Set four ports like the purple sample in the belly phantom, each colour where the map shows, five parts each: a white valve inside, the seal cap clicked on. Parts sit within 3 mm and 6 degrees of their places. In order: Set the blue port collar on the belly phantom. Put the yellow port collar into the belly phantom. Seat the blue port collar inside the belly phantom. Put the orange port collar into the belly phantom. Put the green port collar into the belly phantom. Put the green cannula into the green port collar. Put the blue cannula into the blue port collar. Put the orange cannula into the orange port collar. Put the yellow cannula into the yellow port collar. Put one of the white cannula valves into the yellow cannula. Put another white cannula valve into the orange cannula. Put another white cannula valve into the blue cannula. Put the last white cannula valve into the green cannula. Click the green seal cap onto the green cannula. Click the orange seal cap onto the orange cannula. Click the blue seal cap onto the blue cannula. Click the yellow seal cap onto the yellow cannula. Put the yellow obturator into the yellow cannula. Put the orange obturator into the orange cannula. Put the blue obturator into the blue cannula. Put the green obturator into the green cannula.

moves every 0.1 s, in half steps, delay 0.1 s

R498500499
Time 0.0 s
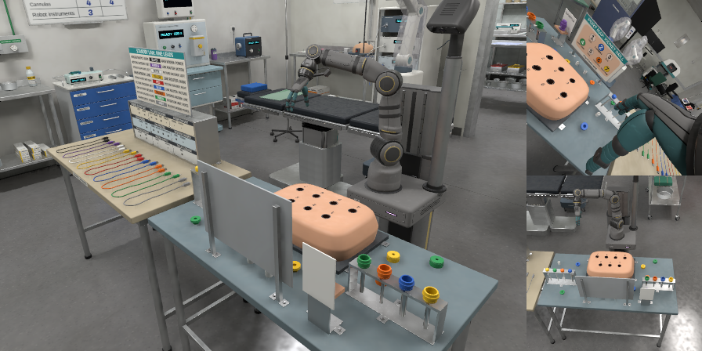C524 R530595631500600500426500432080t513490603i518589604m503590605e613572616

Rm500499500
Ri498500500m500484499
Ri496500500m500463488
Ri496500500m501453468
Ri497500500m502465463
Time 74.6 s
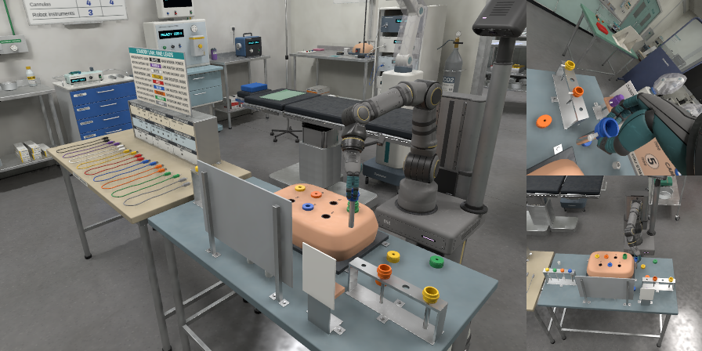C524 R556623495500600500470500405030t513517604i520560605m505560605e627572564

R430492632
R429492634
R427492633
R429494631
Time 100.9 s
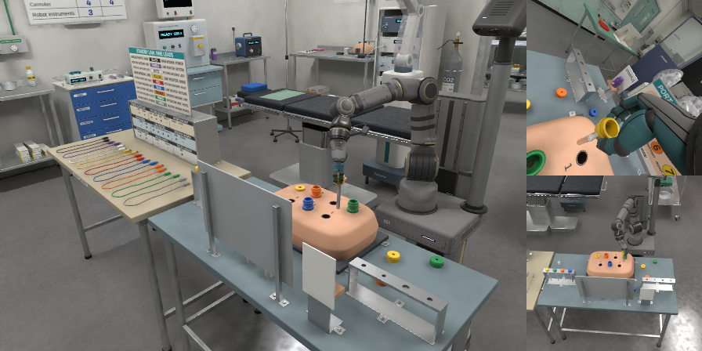C524 R552625525500600500470500405030t513516604i520559606m505558605e630572578

R435486639
R435484639
R437482637
R435482636
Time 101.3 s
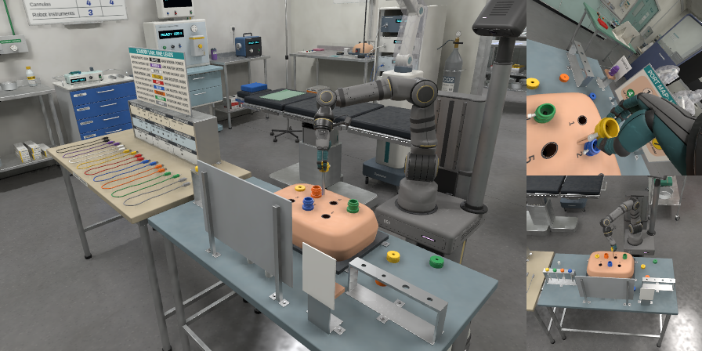C524 R543623547501600500470500405030t513516604i520559606m505558605e625572568

R435488636
R437494633
R444502623
R460514592
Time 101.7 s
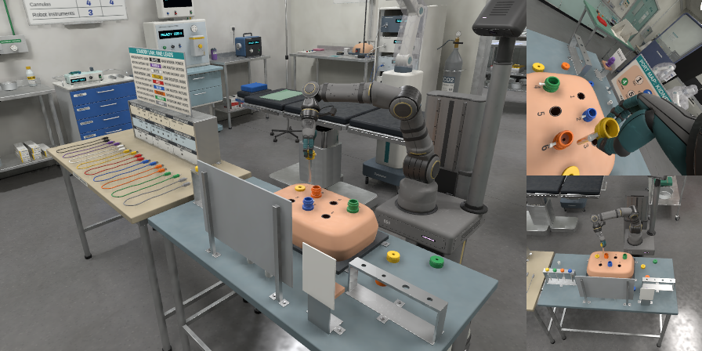C524 R533620567500600500470500405030t513516604i520559606m505558605e607578557

R473526560
R486530529
R495528511
R498522503
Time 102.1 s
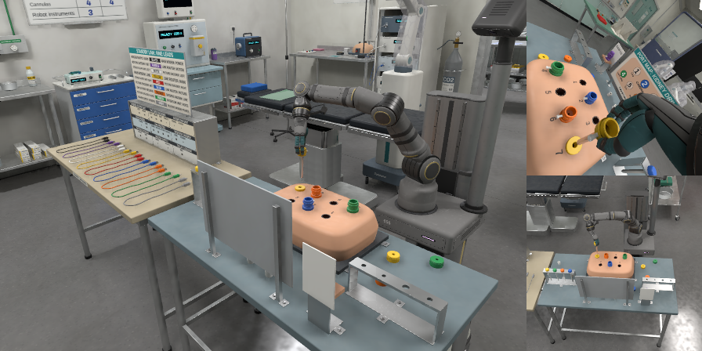C524 R528623580500600500470500404030t513516604i520559606m505558605e597583561

hold
R498508499
R498504499
hold
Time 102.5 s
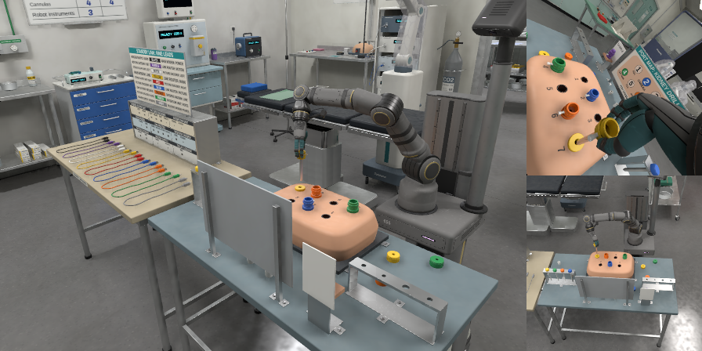C524 R528626580500600500470500405030t513516604i520559606m505558605e597583561

R500502500
hold
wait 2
R500500497
R498504496e496504492
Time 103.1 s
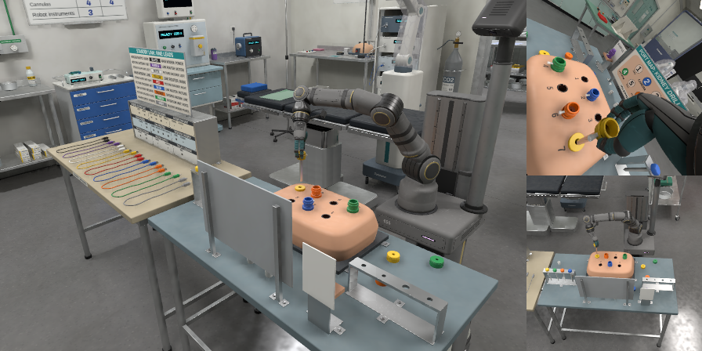C524 R528626580500600500470500405030t513516604i520559606m505558605e597583561

R496508495
R496512495
R495512494
R496512495
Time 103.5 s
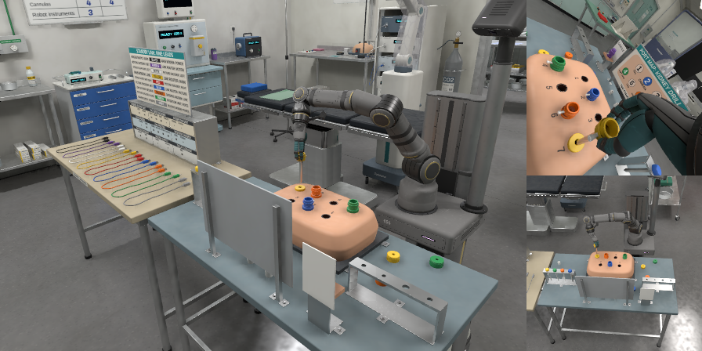C524 R528627579500600500470500405030t513516604i520559606m505558605e596584560

R496512495
R498514496
R498514496
R500514497
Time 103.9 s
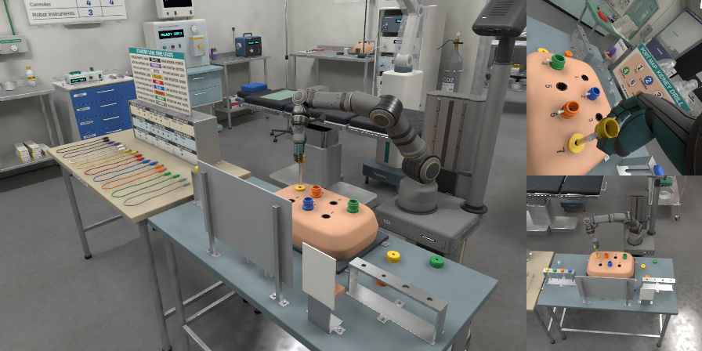C524 R527629579500600500470500405030t513516604i520559606m505558605e596584560

R500514497
R498514499
R498514499
R498514499
